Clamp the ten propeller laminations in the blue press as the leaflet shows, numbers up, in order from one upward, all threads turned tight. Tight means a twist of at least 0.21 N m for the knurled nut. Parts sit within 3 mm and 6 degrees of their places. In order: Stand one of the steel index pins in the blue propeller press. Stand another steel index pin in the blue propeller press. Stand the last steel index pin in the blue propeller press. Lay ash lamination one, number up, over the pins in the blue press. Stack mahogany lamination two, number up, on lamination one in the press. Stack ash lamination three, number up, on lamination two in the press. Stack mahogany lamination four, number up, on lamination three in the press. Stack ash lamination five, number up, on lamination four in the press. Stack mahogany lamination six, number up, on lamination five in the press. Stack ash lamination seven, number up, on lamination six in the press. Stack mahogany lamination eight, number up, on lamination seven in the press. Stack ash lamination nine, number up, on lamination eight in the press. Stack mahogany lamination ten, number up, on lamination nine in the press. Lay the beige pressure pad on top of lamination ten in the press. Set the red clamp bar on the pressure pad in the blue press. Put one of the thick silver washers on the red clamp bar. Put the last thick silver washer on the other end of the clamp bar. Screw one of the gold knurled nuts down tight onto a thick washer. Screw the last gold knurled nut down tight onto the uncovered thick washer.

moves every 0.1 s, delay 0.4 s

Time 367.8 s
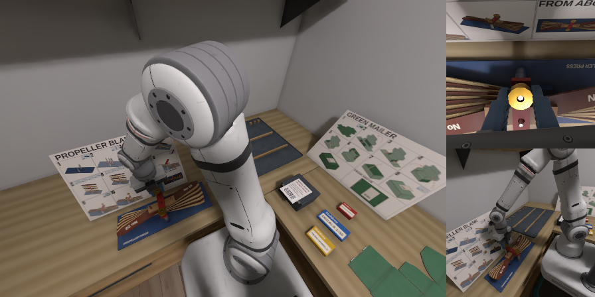C545 R437641330499600501594501533026e497519295

R500500501499558501500
R500500501499556501500
R500500501499543501500
R500500501500529501500
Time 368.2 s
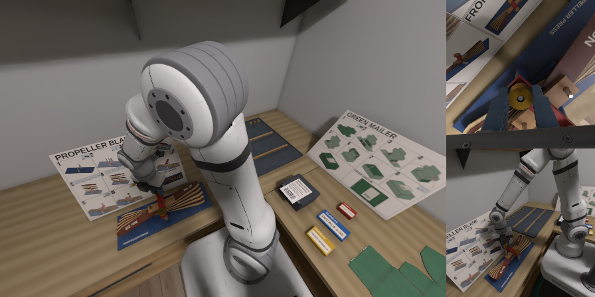C545 R437641330499600501590501455026e497519295

R500500501500521500500
R500500501500519500500
R500500500500519500500
R500500501500518500500
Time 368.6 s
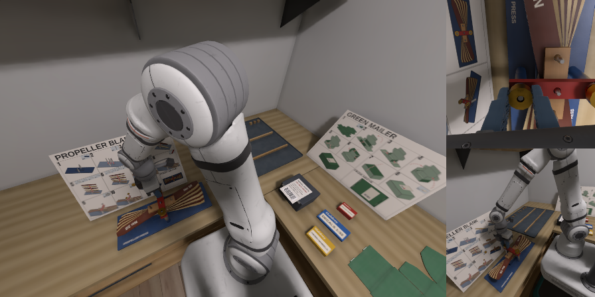C545 R437641330498600500543501410026e497519295

R500500501500512500500
hold
hold
hold
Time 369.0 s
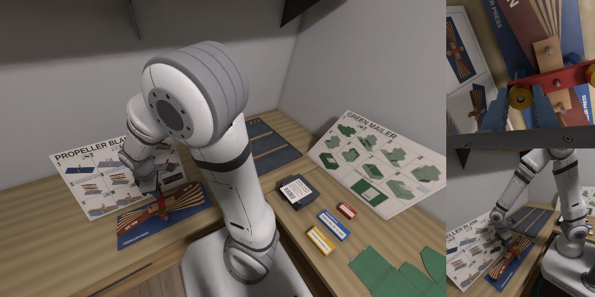C545 R437641330499600500517501401028e497519295

hold
R499500501500501500510
hold
hold
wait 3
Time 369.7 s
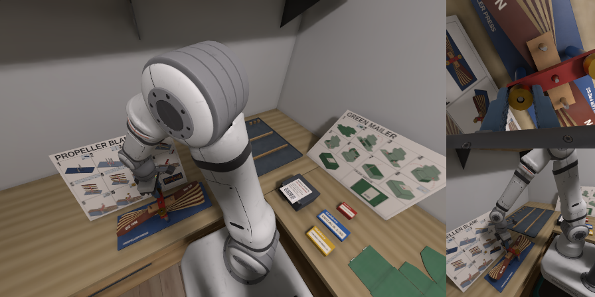C545 R437641330499600500512500401028e497519295

hold
hold
R501495499
R501486499
R502472499
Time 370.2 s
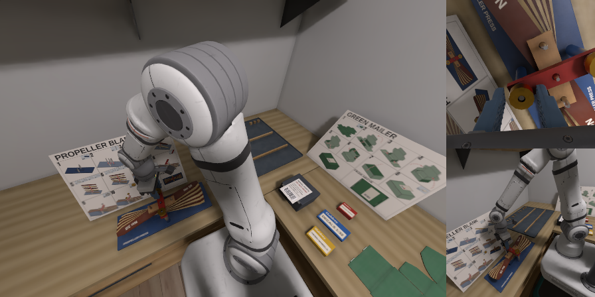C545 R437641330499600500512500401038e497519295

R504457498
R509448495
R516446490
R520456489500500500500
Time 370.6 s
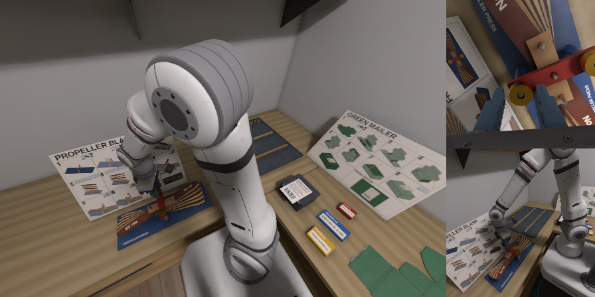C545 R438636329499600500512500401038e501518293

R518469490
R512484494
R505494497
R501499499
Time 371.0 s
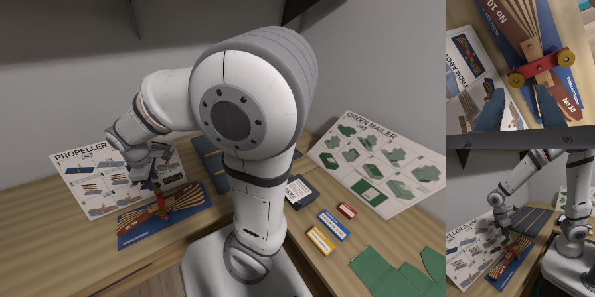C545 R443616326498600501512501401038e515514285

hold
hold
hold
hold
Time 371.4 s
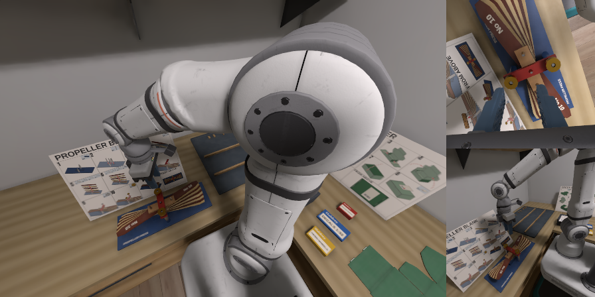C545 R446611325498600501512501401038e520514282

hold
hold
hold
hold
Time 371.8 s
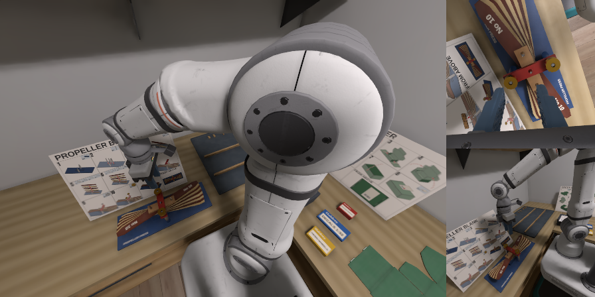C545 R446611325498600500512501401038e520514282

hold
hold
hold
hold
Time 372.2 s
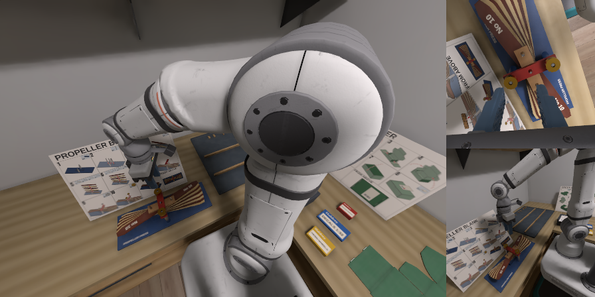C545 R446611325498600500512501401038e520514282

done
